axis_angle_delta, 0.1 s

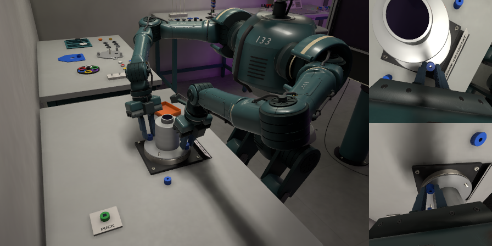R 441 -58 58, -5 29 -96, -98 -20 0, 21. L 346 41 58, 5 -28 -96, -98 -19 0, 21. Base. Camera 676 739 593, -36 -78 -51, -91 40 2

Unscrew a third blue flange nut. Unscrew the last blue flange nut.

right position: 0.2 0.1 0.0; rotation: -0.01 -0.02 1.00 26.1; gripper: 0.0
left position: -0.2 0.0 0.0; rotation: 0.01 0.02 1.00 26.1; gripper: 0.0
base: 0.0 0.0 0.0
